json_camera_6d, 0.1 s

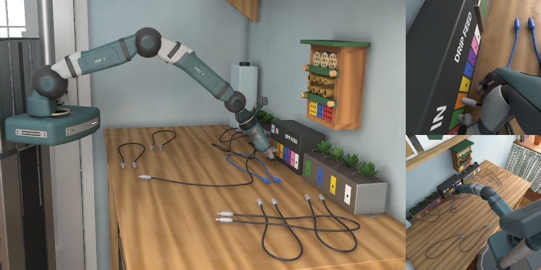R 253 53 1745, 53 39 75, 17 82 -55, 32, tips 16 14 108, 16 79 109, 6 44 79. Base. Camera 479, 2 -97 -22
{"arm": {"position": [0.253, 0.053, 1.745], "rotation": [0.828, -0.421, -0.370, 0.170, 0.818, -0.549], "gripper": 0.032, "thumb": [0.016, 0.014, 0.108], "index": [0.016, 0.079, 0.109], "middle": [0.006, 0.044, 0.079]}, "base": [0.000, 0.000, 0.000]}

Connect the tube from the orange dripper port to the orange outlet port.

{"arm": {"position": [0.227, 0.036, 1.731], "rotation": [0.827, -0.420, -0.373, 0.167, 0.818, -0.550], "gripper": 0.032, "thumb": [0.015, 0.014, 0.108], "index": [0.015, 0.080, 0.109], "middle": [0.006, 0.044, 0.076]}, "base": [0.000, 0.000, 0.000]}
